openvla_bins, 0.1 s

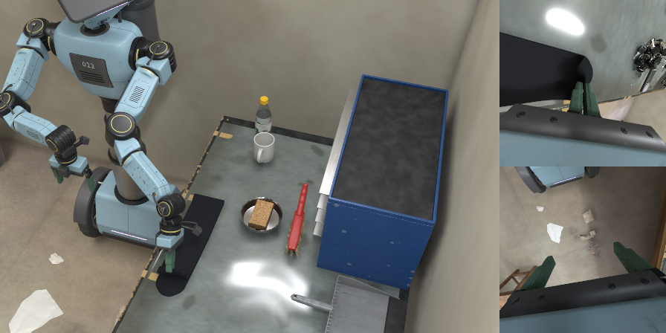R -586 57 1855, 0 68 73, 96 22 -20, 110. L -254 322 1752, -5 96 27, -26 25 -93, 4. Camera 1569, 0 -68 -73

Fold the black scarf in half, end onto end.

128 128 128 128 128 128 255 128 133 132 128 130 129 8
